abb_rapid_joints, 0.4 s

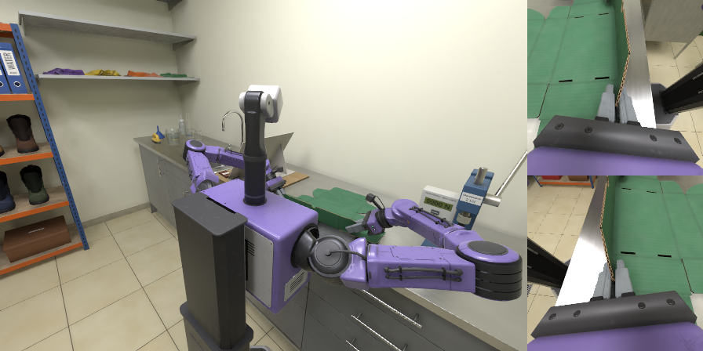R joints 128 67 46 115 -13 -63 113, 437 -149 44, -7 77 -63, 98 18 11, 9. L joints 146 66 26 118 -7 -60 106, 429 171 44, -3 -78 -63, -99 13 -11, 10. Torso joints 674. Base. Camera -376 -427 579, 68 63 -37, 68 -73 2
T_ROB_R: MoveAbsJ [128.1,67.0,46.3,115.3,-13.1,-62.9,112.8], vmax, fine, tool0;
T_ROB_R: g_MoveTo 9.2;
T_ROB_L: MoveAbsJ [146.1,66.1,25.9,117.7,-6.6,-60.3,106.0], vmax, fine, tool0;
T_ROB_L: g_MoveTo 9.6;
Set_torso [674.5];
Set_base [0.0,0.0,0.0];

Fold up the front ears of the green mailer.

T_ROB_R: MoveAbsJ [129.0,54.6,40.3,105.2,3.7,-70.9,151.2], vmax, fine, tool0;
T_ROB_R: g_MoveTo 7.2;
T_ROB_L: MoveAbsJ [142.5,51.1,23.0,108.2,12.9,-68.8,142.3], vmax, fine, tool0;
T_ROB_L: g_MoveTo 7.6;
